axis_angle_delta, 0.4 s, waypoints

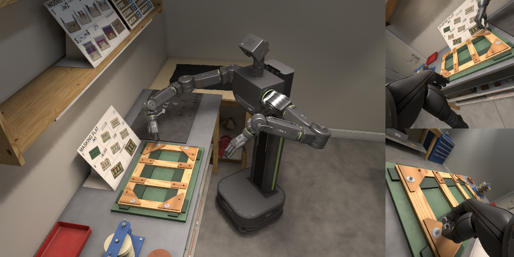R 660 -129 93, 0 0 -100, 27 96 0, 7, tips 12 29 104, 19 49 106, 4 48 105, -8 36 47, -18 35 43. L 421 331 226, 0 0 -100, -96 26 0, 81, tips 13 10 103, 18 -89 104, 3 -90 105, -11 -90 102, -24 -88 86. Base. Camera 1125 1256 1243, -36 -71 -60, -88 48 -3

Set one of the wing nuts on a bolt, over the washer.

right position: -0.1 -0.1 -1.0; gripper: 0.0; thumb: 0.3 1.5 -0.5; index: -0.1 -0.8 -0.2; middle: 0.0 -0.7 -0.3; ring: 0.0 0.0 0.0; little: 0.0 -0.1 0.1
left position: 0.0 0.0 0.0
base: 0.0 0.0 0.0
